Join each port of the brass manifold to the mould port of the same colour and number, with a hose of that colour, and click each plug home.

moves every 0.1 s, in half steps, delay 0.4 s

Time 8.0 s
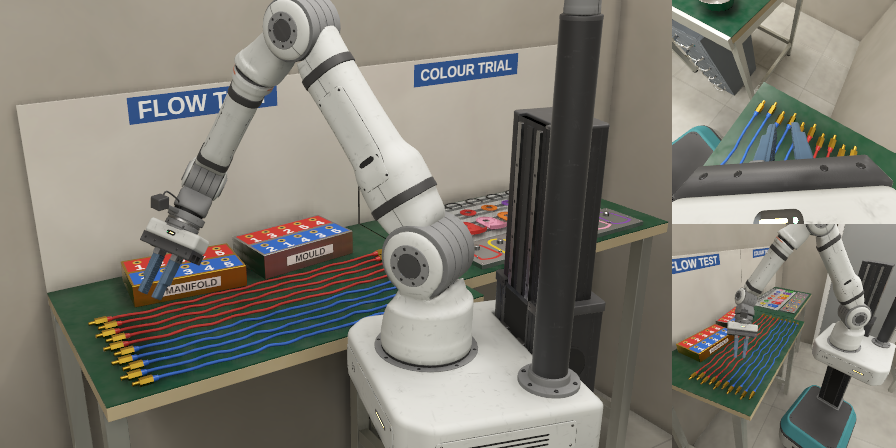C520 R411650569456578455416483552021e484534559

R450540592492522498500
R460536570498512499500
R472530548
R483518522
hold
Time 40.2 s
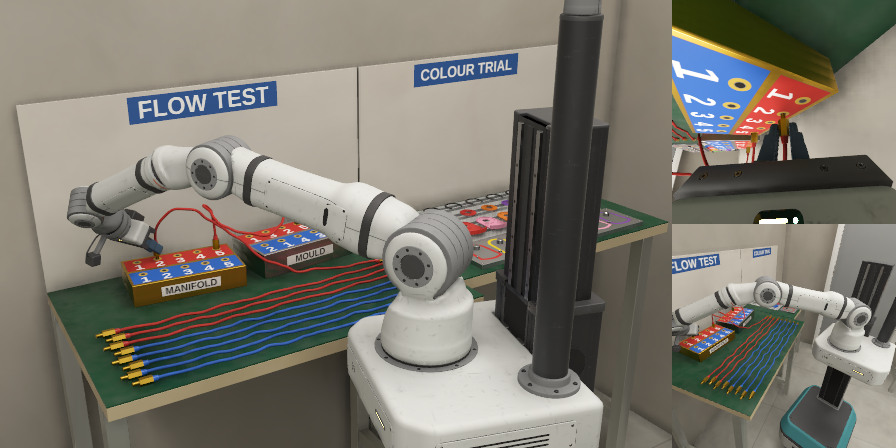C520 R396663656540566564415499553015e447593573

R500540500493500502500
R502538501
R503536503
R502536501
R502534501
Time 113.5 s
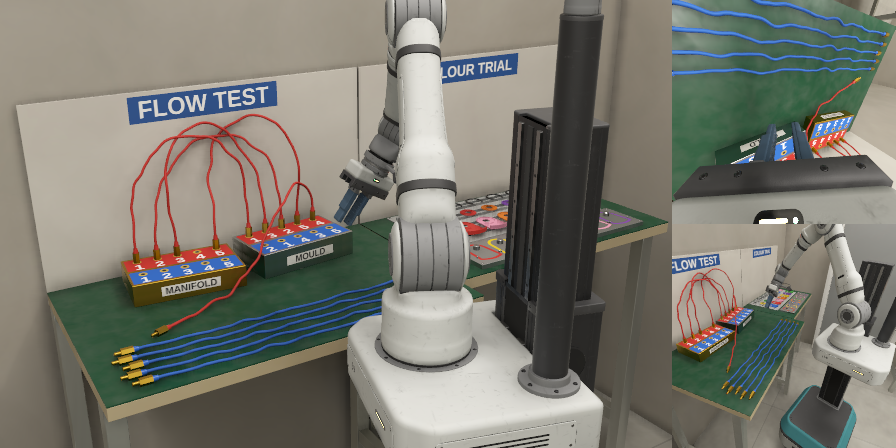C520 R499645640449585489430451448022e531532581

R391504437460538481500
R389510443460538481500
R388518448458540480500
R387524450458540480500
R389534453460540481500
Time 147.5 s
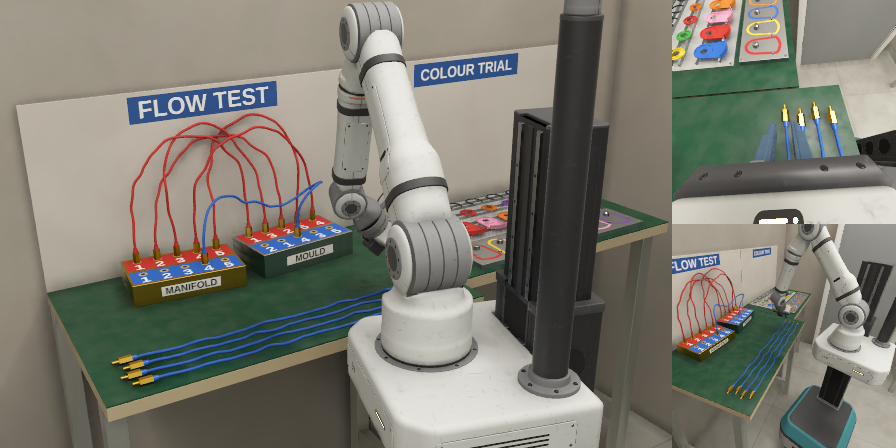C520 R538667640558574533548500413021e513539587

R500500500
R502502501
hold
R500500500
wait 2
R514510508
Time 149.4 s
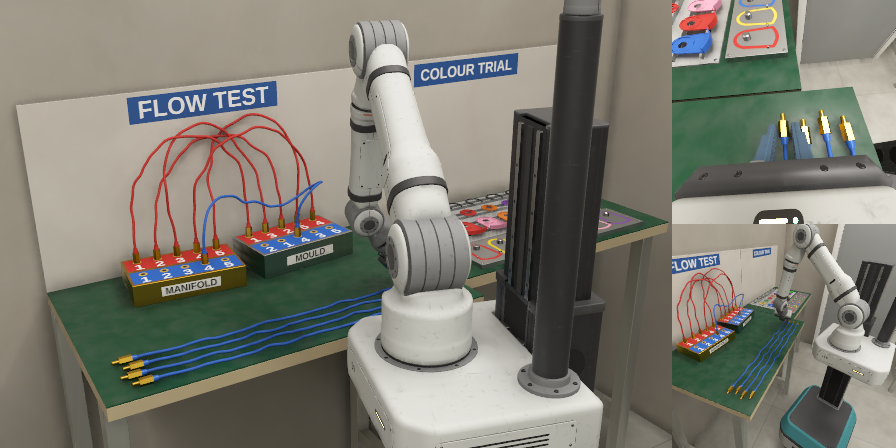C520 R547679644558575532548500412021e517548597

hold
hold
hold
hold
hold
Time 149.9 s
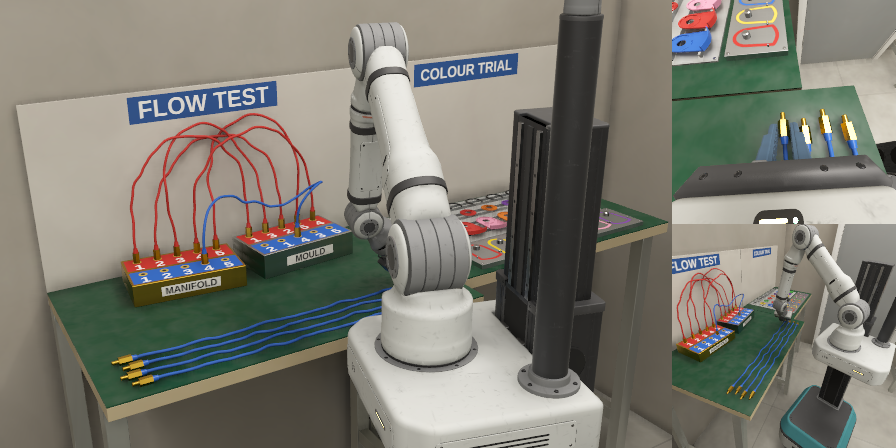C520 R547680644559574532548500412016e517549598

R498496501
R490480508499500502500
R481460516498500506500
R469442529493504519500
R460434541487506532500
R454442547485508541500
R452458545485508546500
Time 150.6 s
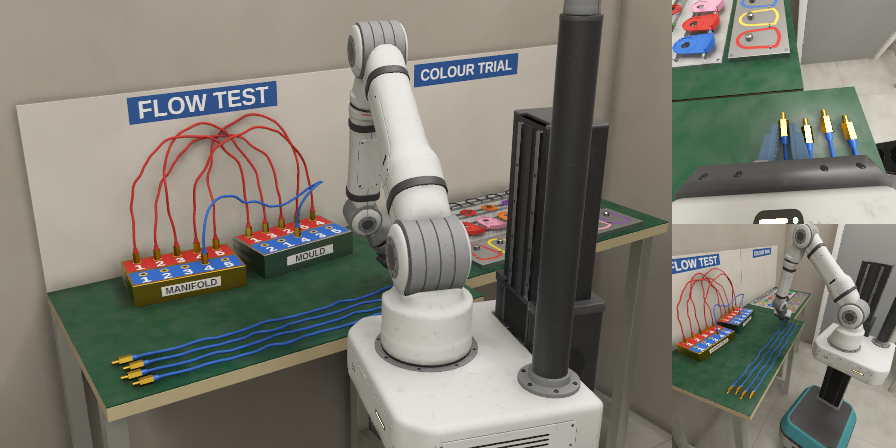C520 R545677646558575532548500412015e517548597

R452470547485508548500
R451476549482508549500
R449480550482508551500
R446482554481508555500
R441482556480510559500
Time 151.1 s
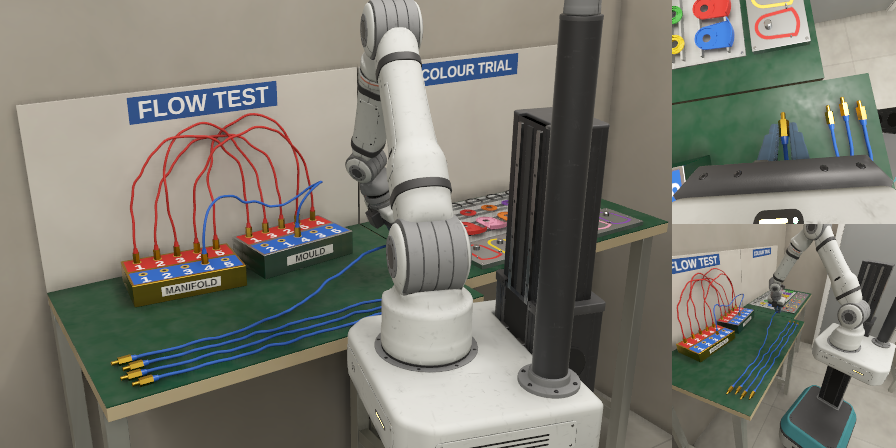C520 R535664656533592520542504409015e522538588

R440482560477510562500
R440482560477510562500
R440484560477510562500
R437484555477510562500
R430490551477510560500
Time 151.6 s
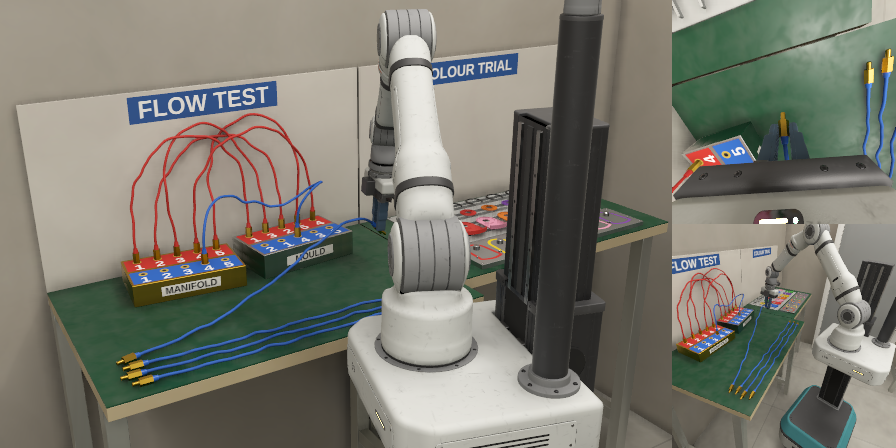C520 R521658670487599503532507405015e529543594

R420496542480510557500
R409508523485508541500
R404518503490504522500
R415522491495502509500
R439520489
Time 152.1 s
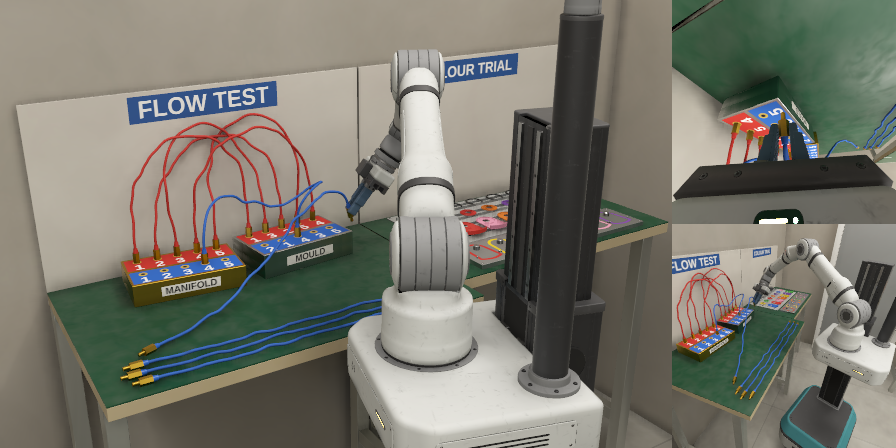C520 R504654686438578489521503402015e536562609

R471512492
R491504495
hold
hold
hold
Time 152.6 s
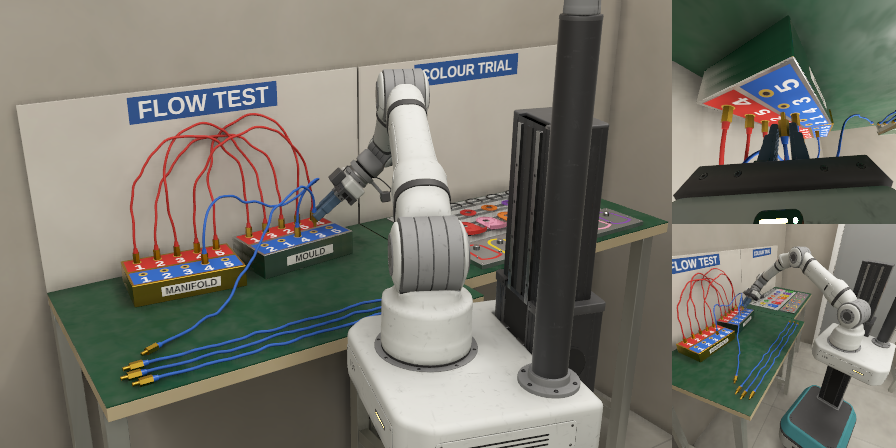C520 R484658687426566487518500402015e530571615

hold
hold
hold
R502508501498500501500
R502514499
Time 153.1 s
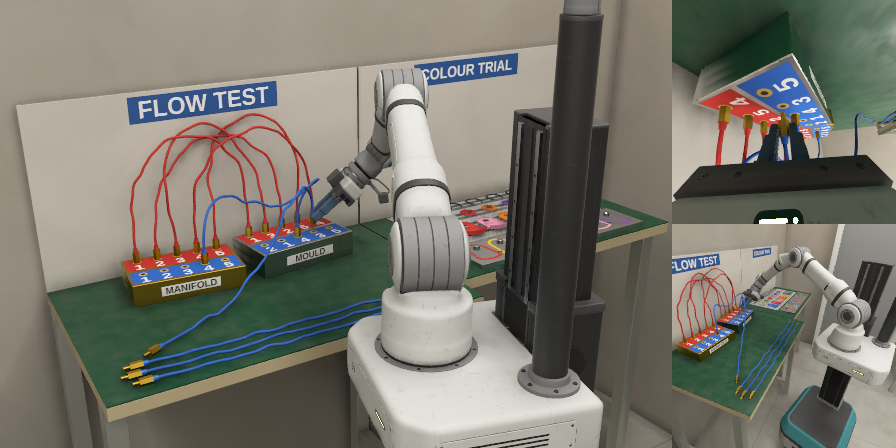C520 R484658686426567487518500402015e529571615

R502514499498500501500
R500510500
R500512500
R500514500
R500516500501500498500
R498522499499500496500
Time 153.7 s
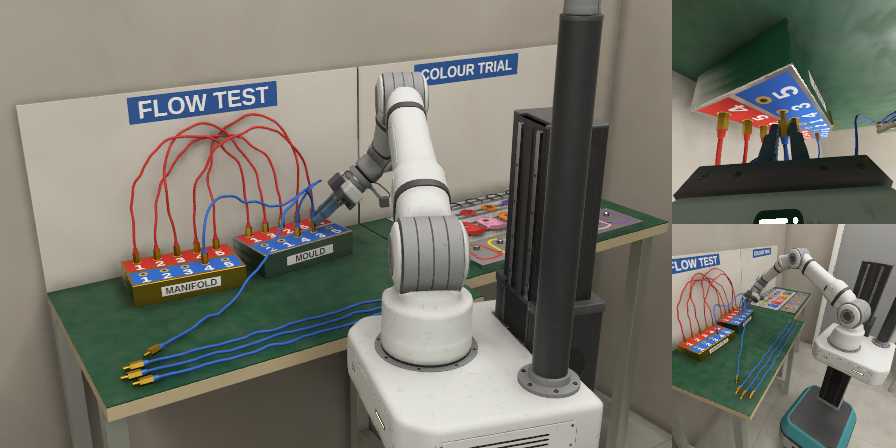C520 R484660686426566486518499402015e529573616

R498524499499500496500
R499530498
R501534498500500494500
R501532498
R498534499
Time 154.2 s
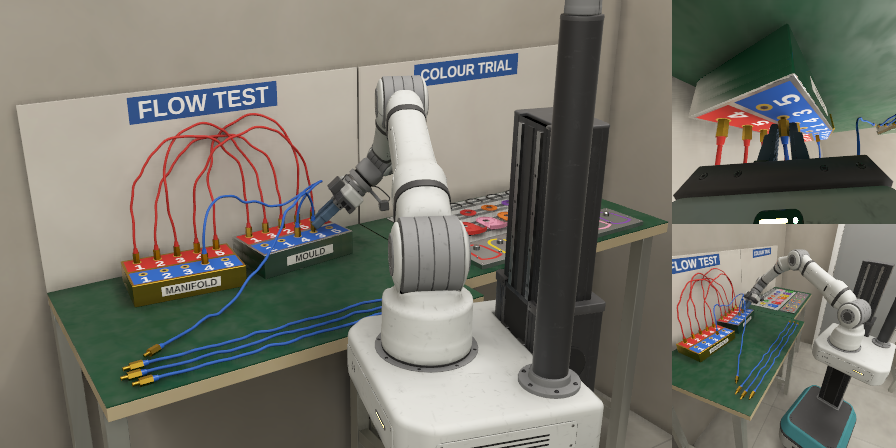C520 R484662686426566486518499402015e529575616

R496536499
R498538499
R498534499
R500518500499502496500
R500500500499502498500
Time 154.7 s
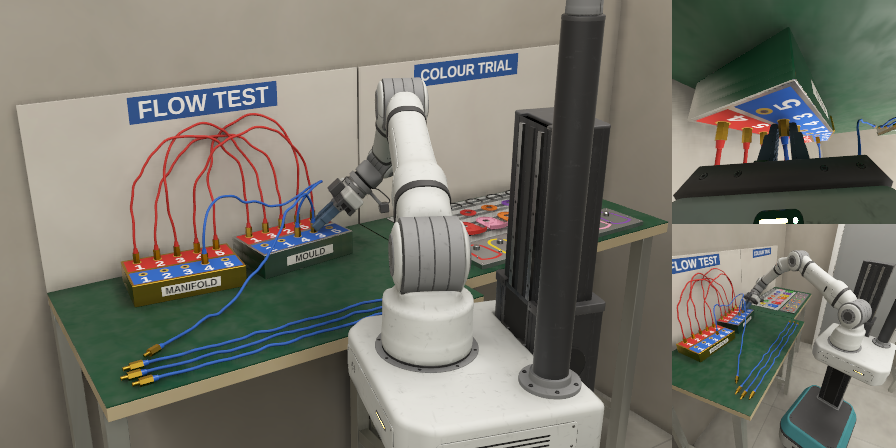C520 R484664686426566486518500402015e529576617

R500496500
R501496498498500499500
hold
hold
R501496498500500500510
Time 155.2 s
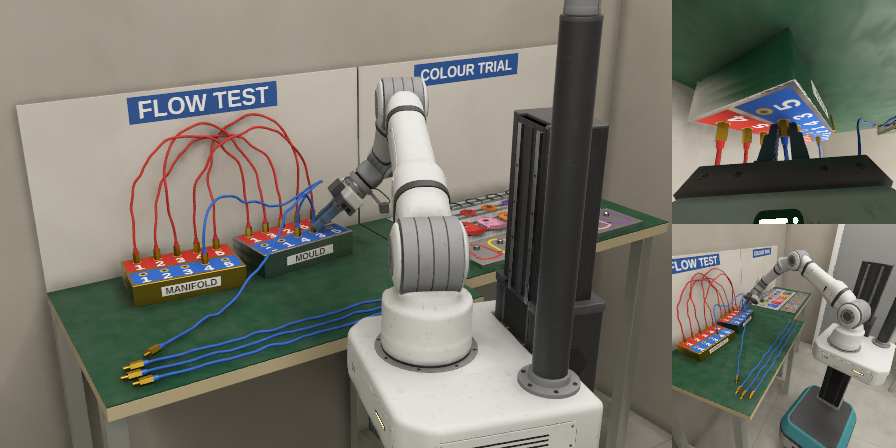C520 R484664686426566486518499402015e529576617

R501496498500500500507
hold
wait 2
R502500501
R508498502
R529494506
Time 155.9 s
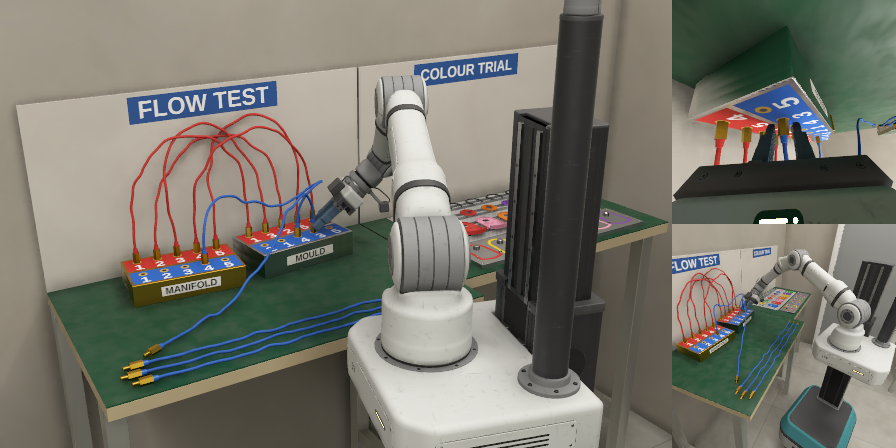C520 R484663686426566486518499402023e529575616

R556486509
R585478509498502499500
R596470499495504496500
R578464459488512492500
R547462418479522486500
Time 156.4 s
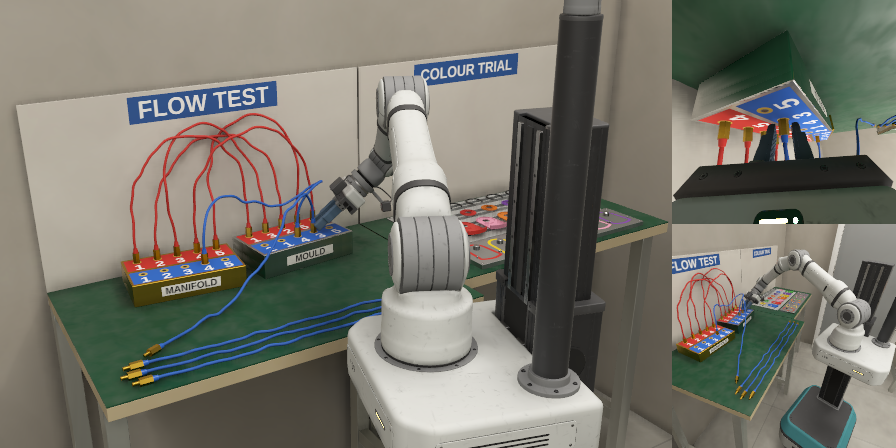C520 R486663687426566486518499402022e530575616

R518464389470532479500
R500468380465538476500
R488472378462542473500
R478472378460542472500
R466474381458542472500
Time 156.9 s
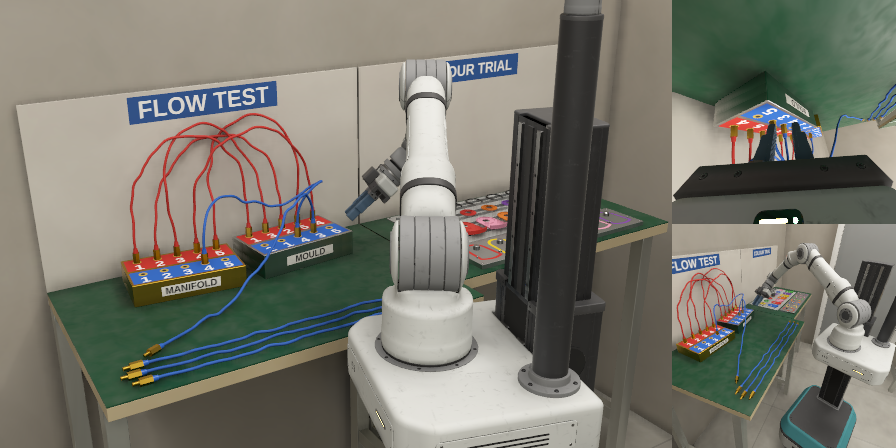C520 R506655679428568487508490401022e540564610

R455478384458542472500
R441482389458542472500
R432484392457542474500
R424488400459544474500
R416492406460544472500
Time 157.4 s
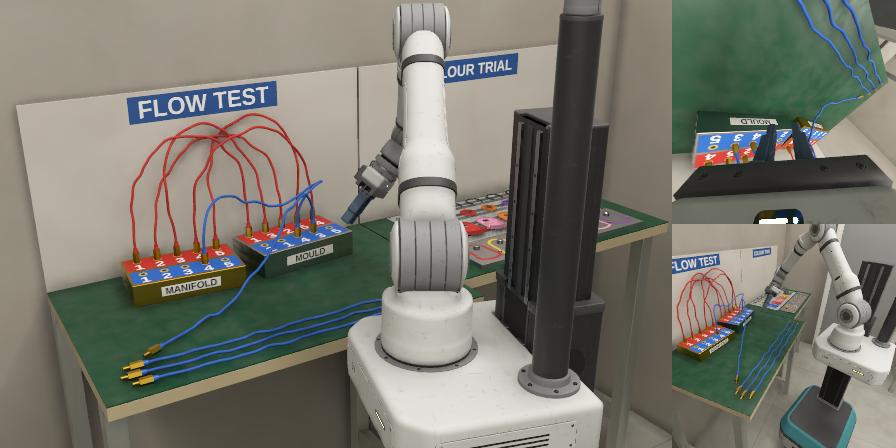C520 R502647648440579487467461414022e534538589

R405496414460544472500
R401500421457544474500
R398506424457544474500
R397512428457544474500
R395518430459544474500
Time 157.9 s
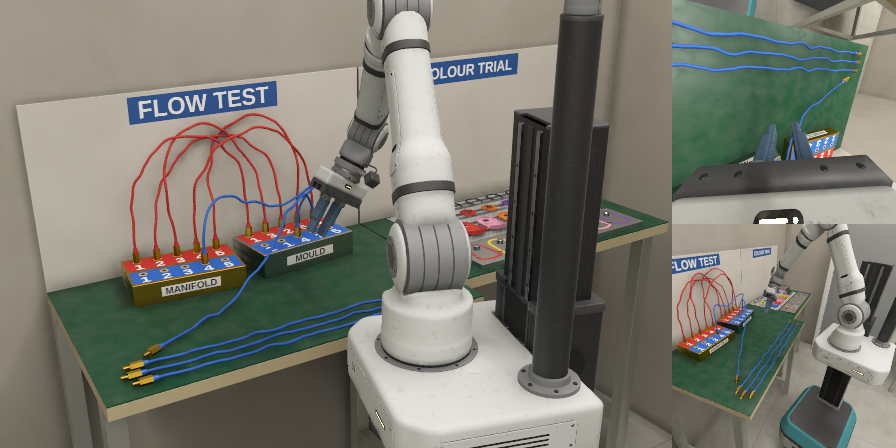C520 R484644622453586477428449453022e523527572

R394526432459546474500
R396534434457546474500
R397540438457546474500
R398548441461542477500
R399554443465538478500
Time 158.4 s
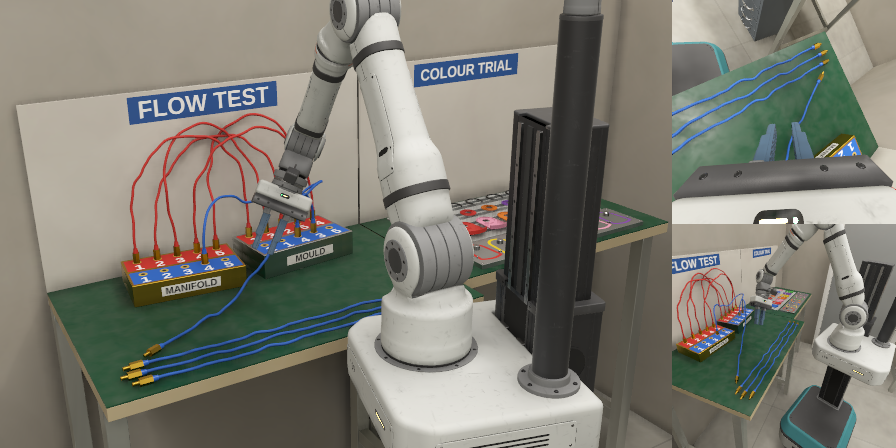C520 R458646602463585462408461503022e509528569

R406558449473530484500
R417558454482520491500
R437548464491510495500
R455536475
R474520489
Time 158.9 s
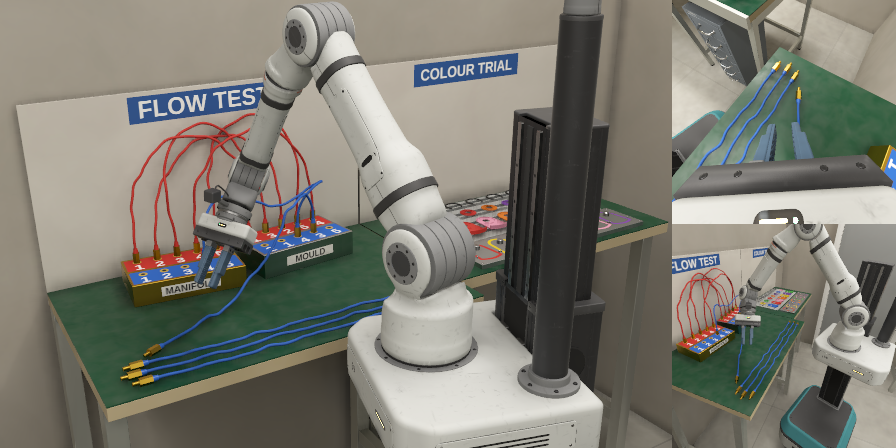C520 R431657586464577447412492547022e489539574

hold
hold
hold
R500500500
R499502498
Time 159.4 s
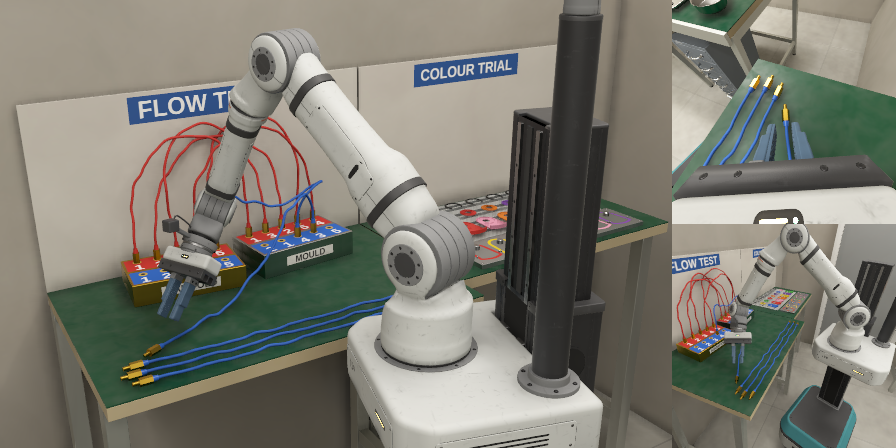C520 R416668578464575444417501555022e477548575

R491510487
R484520477500502500500
R477528469
R478530467499502502500
R485534477
R492536490
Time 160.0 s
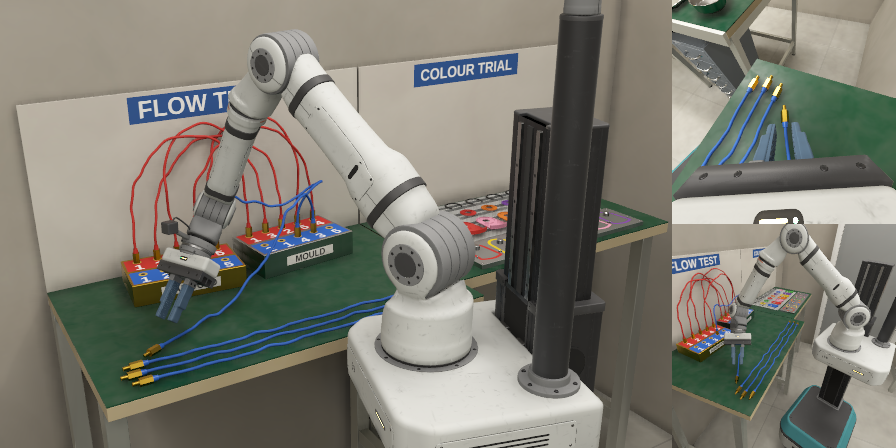C520 R416669577463574444417500556022e476549574

R499532498
R500524500
R500512500
R500504500
hold
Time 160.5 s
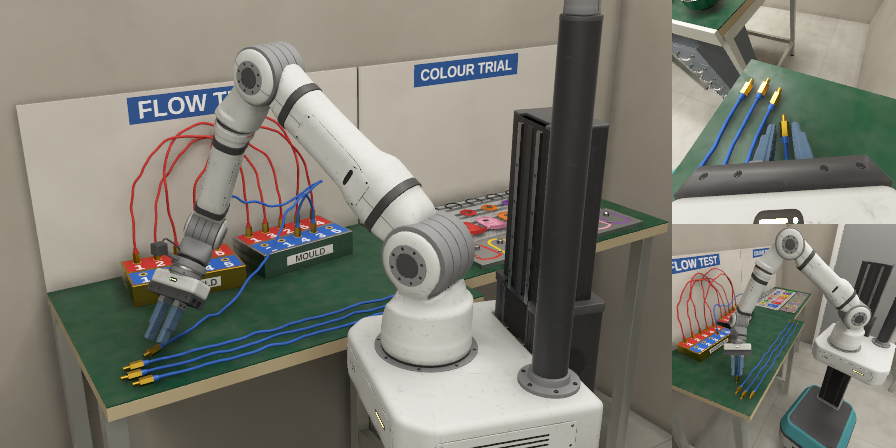C520 R411677571462574445418500557022e470554574

hold
R500500500500500500479
hold
hold
hold
hold
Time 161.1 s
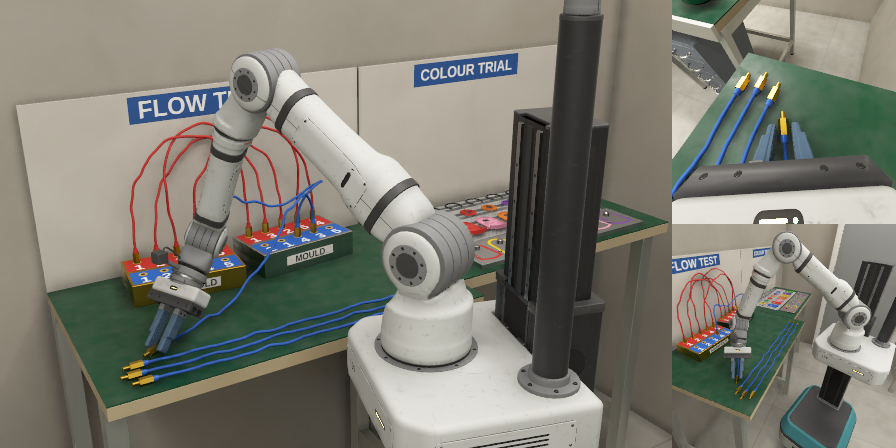C520 R411680571462574445418500557021e468556575

hold
R499488504
R495468509502500499500
R488444522510500492500
R477426537522496481500
R467426553532490467500
R459442567538486459500
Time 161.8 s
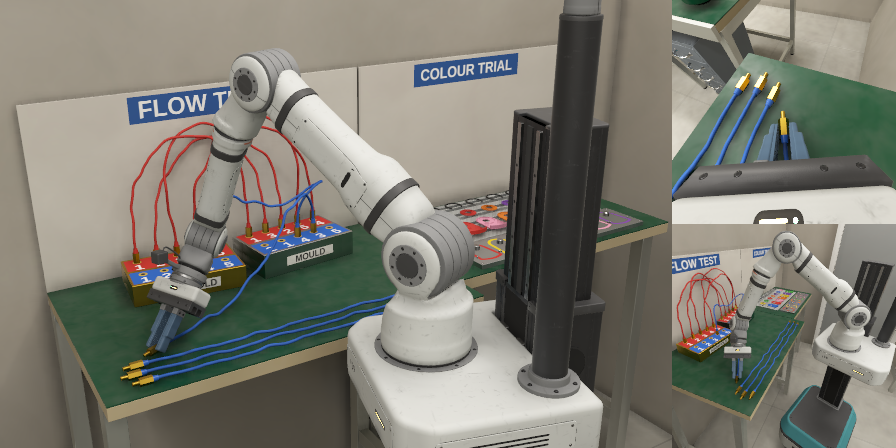C520 R411679571462574445418500557015e469556575

R456460579542484453500
R460470586542482453500
R471474592542480453500
R480478594540476453500
R493484593539472455500
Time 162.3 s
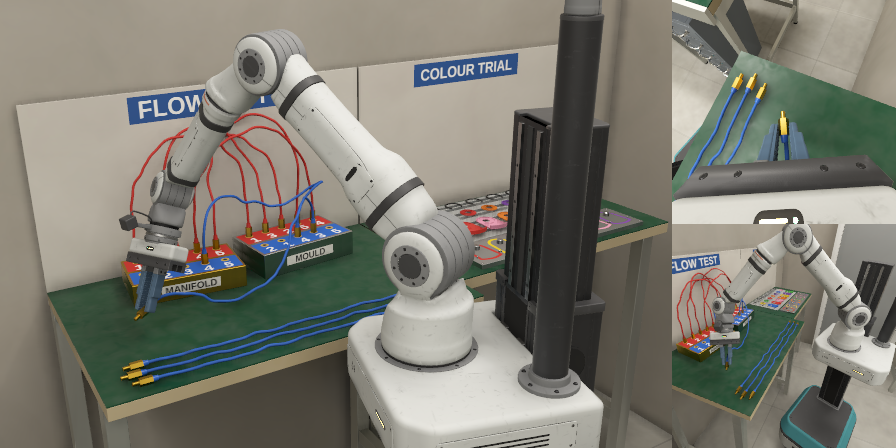C520 R405663582482590460415506552015e471548567

R506488591539468457500
R521492591540466459500
R533498590543466464500
R539504583547472480500
R543506576554484500500
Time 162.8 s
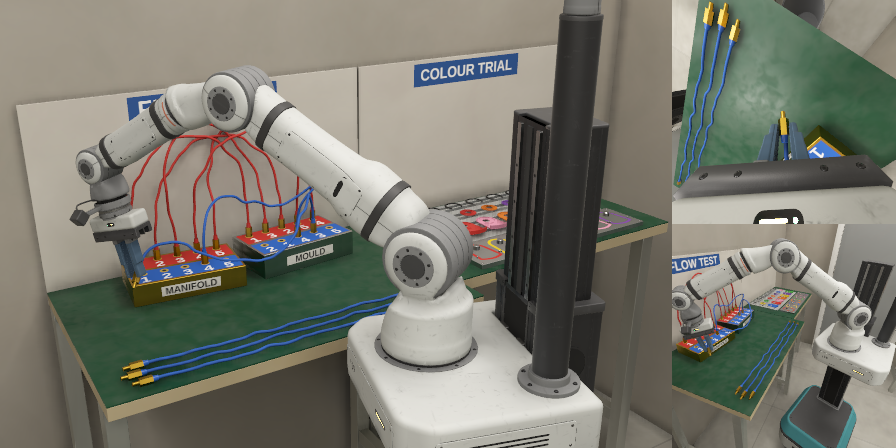C520 R398656606526596496412525541015e457564566

R543510570557494520500
R541516569557498528500
R535522561546498527500
R529524552530498519500
R521520537514500508500
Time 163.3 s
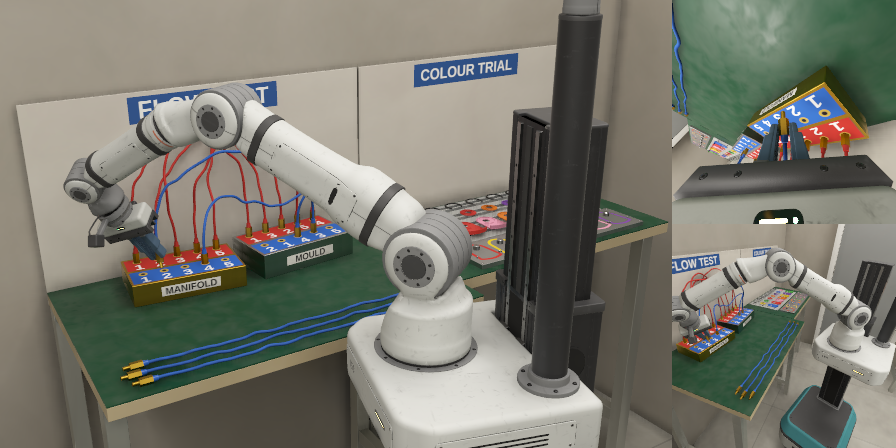C520 R406655628543580541411530533015e454567565

hold
hold
hold
hold
hold
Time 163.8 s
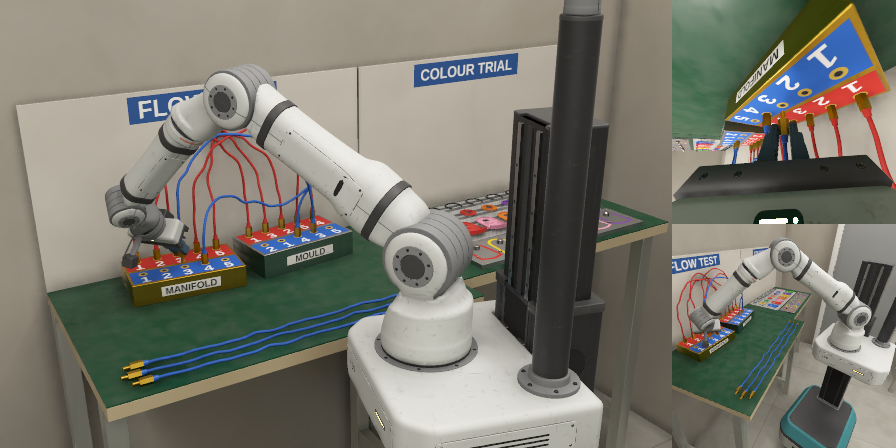C520 R413659643528567568407501538015e459562567

hold
hold
hold
hold
R500500500
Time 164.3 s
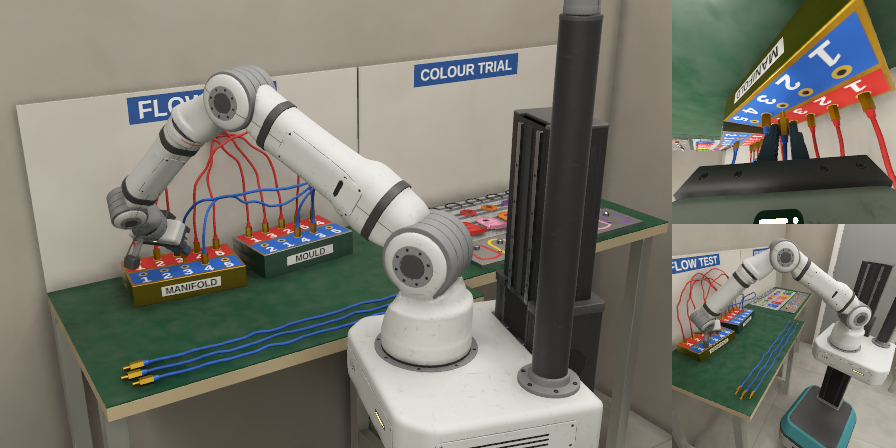C520 R414660644528567568407501538015e459562567

hold
hold
hold
R500508500501500502500
R500514500503500503500
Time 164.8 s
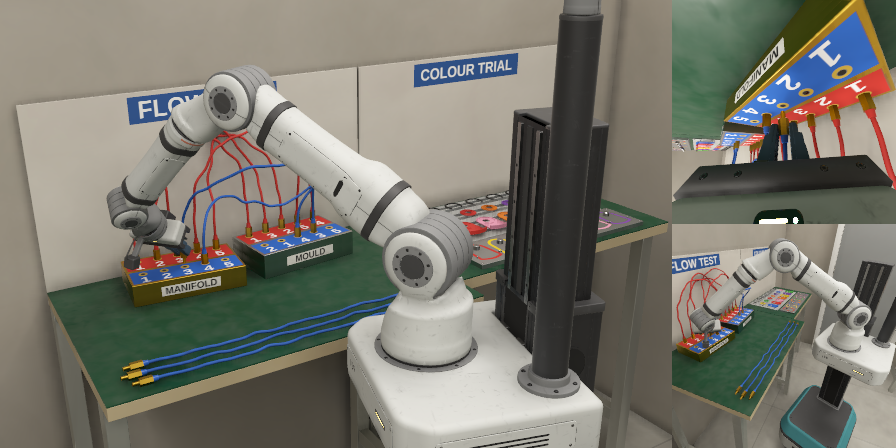C520 R414660644528567568407501538015e459562567

R502514501
R502510501
R502510501
R500514500
R500520500498500499500
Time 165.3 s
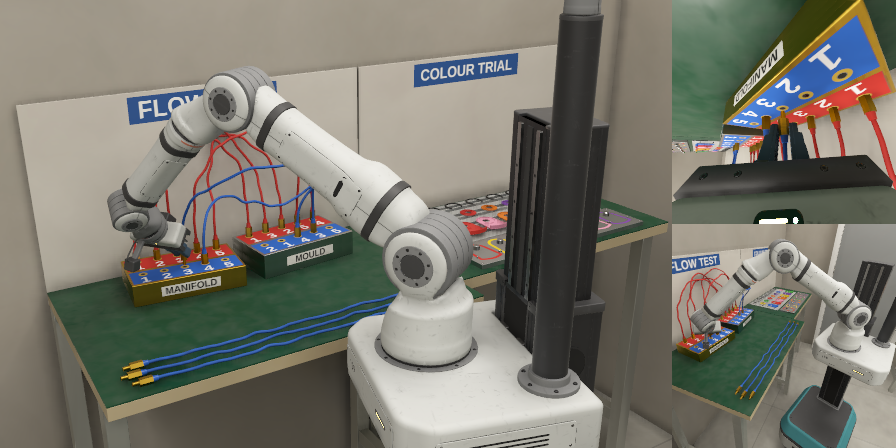C520 R414661644528567569407499538015e458563567

R501524502496500501500
R501530502
R501532502
R501538502494500500500
R501542502
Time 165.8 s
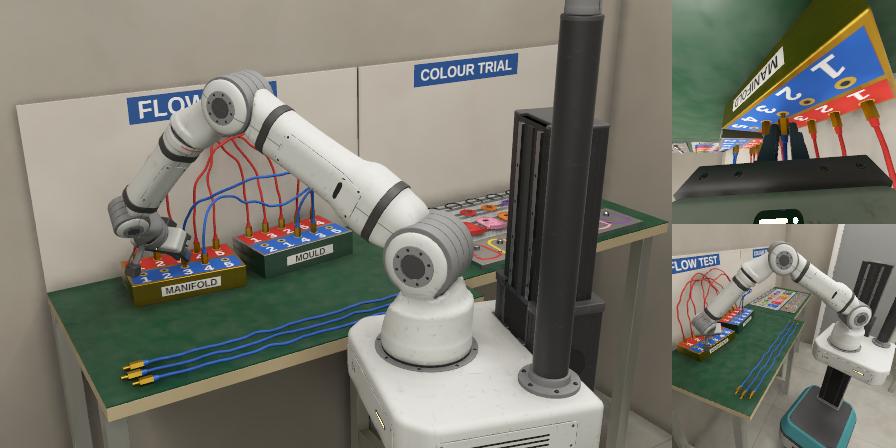C520 R414663644528566570407499538015e457564567

R501542502
R501542502
hold
R501532502
R502514501496498501500
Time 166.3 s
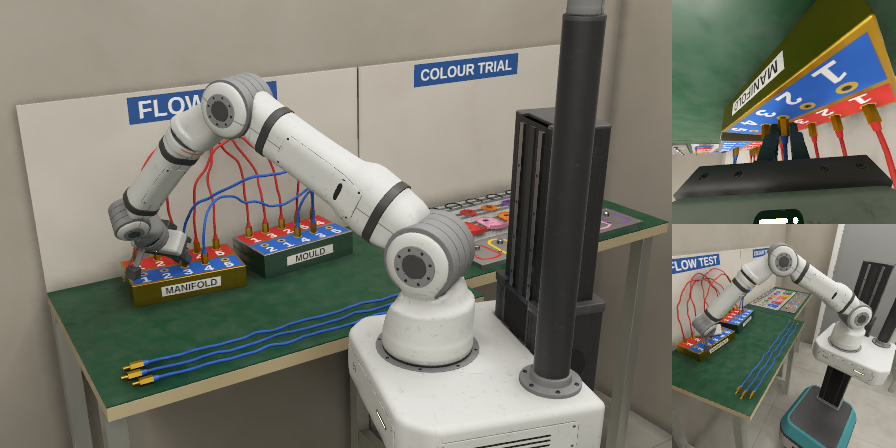C520 R414665644527566570407498538015e457566568

R502498501498498499500
R500494500498500499500
hold
R500492500
hold
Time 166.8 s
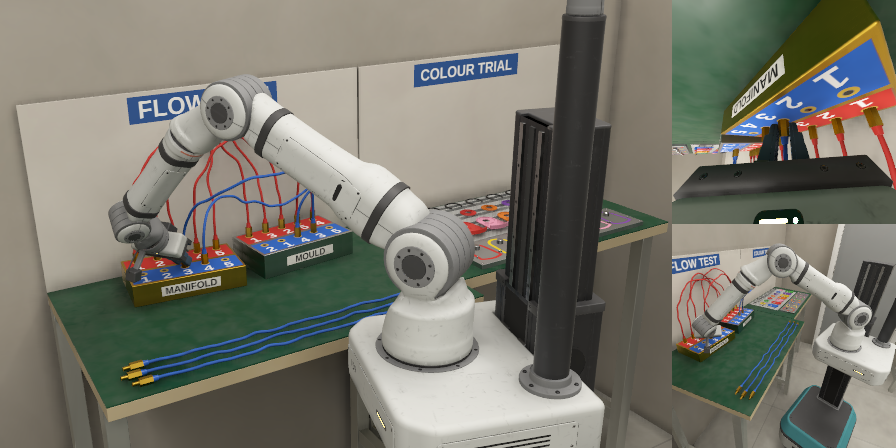C520 R414666644527566570407498538015e456566568

R500492500500500500510
R500492500500500500507
hold
hold
R501504498
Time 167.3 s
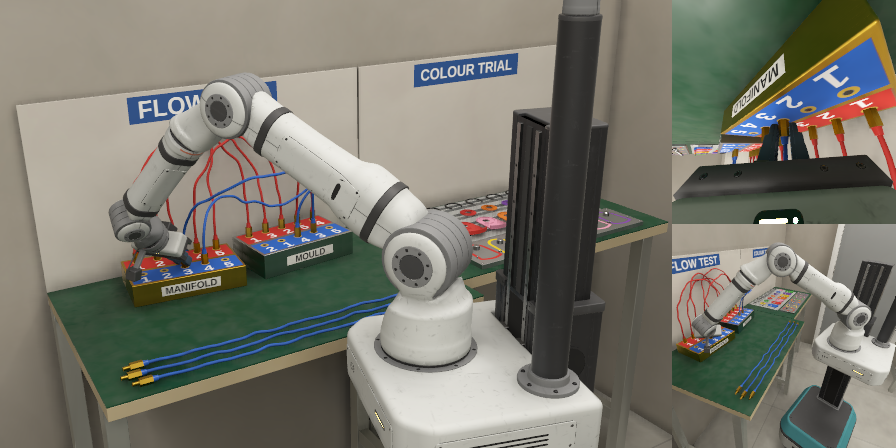C520 R414666644527567569407499538015e457565568

hold
R498500491
R491494473
R483488450
R473480426496502505500
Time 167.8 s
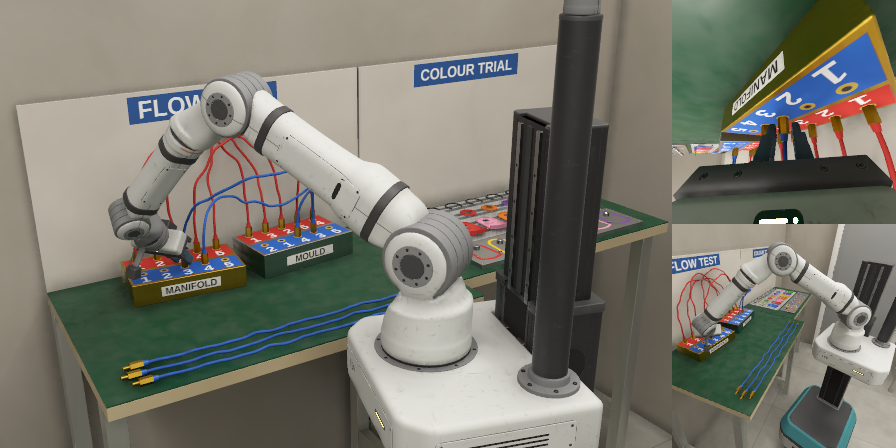C520 R414665644527567569407499538022e457565568

R467478408489506511500
R475484404473512522500
R486490409460518533500
R496498416453520541500
R504504418451522543500
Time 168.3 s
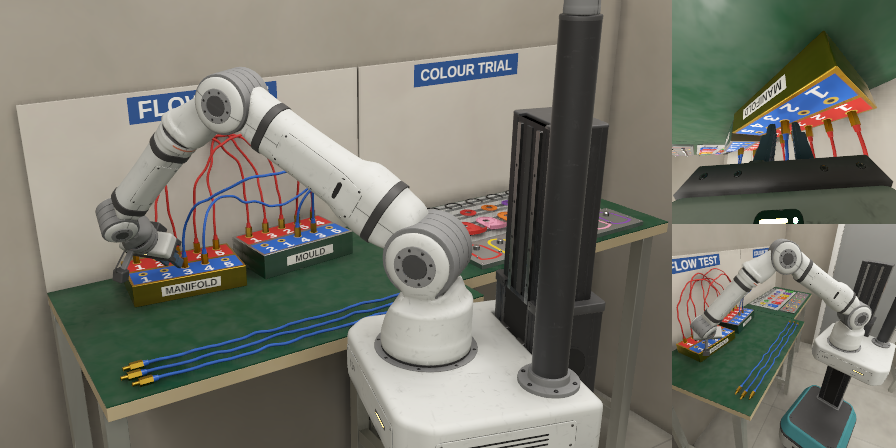C520 R409662632526569568408497538022e456562562

R508508417449522542500
R510508420449522542500
R513510423451522543500
R512510425453522541500
R513508431456520538500
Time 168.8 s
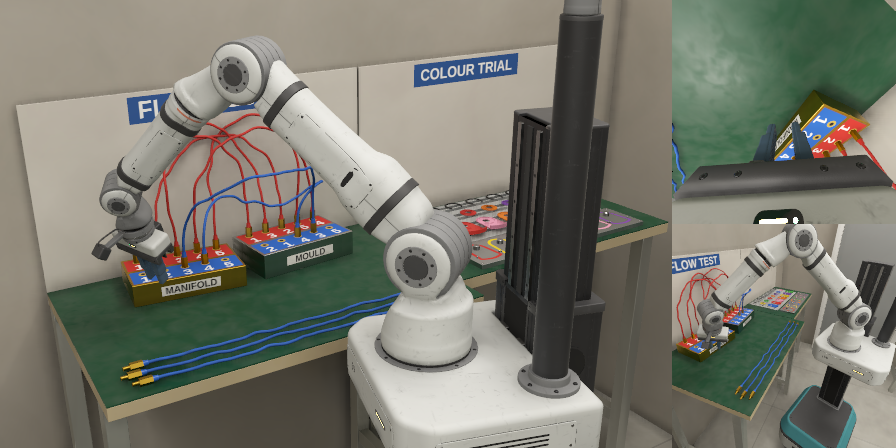C520 R407661608509593535418487555022e464549556

R511508439459518535500
R511508443462516533500
R513508445462516531500
R513508445464516532500
R511510437464516532500
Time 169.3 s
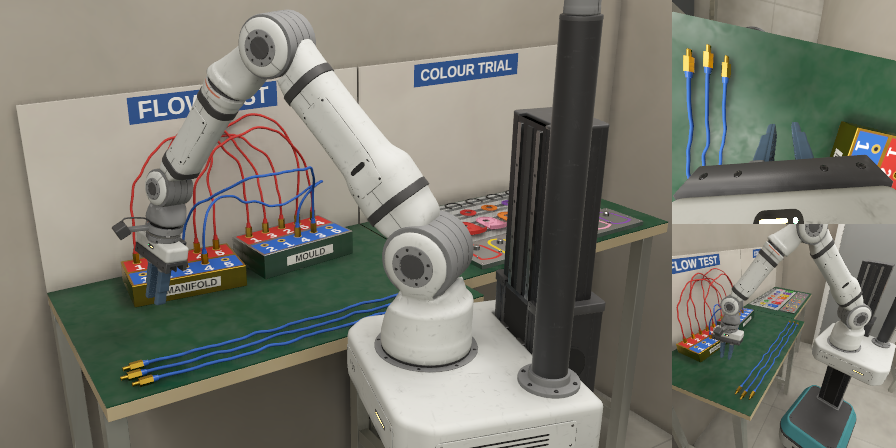C520 R409664588477597496435487575022e476539557

R512512425465516530500
R511512428475512522500
R510510442
R506506464
hold
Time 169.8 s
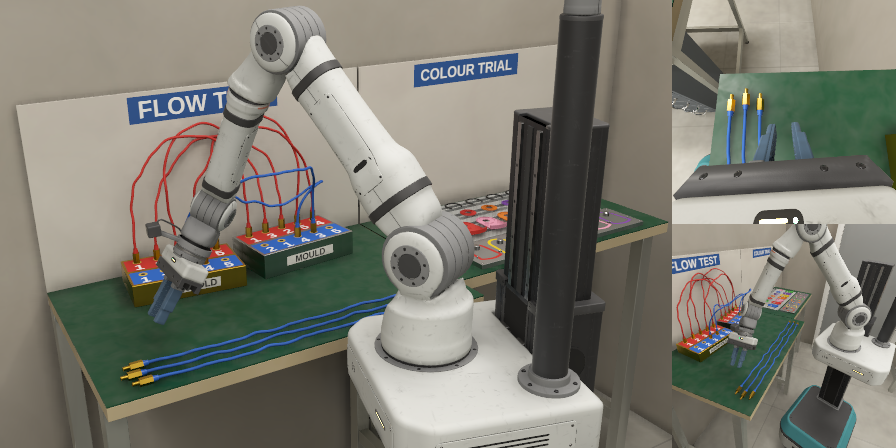C520 R412666572448581472449497586022e479538561

hold
hold
R486510490498500501500
R474520482
R464528480500498500500
